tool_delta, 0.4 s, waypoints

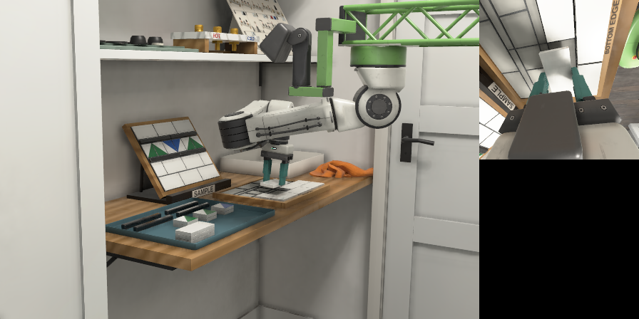R 116 375 1912, -9 100 1, 85 8 -52, 48. Base. Camera 438, 0 16 99, 100 -1 0

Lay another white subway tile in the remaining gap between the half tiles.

R503500507500500500491 B500500500
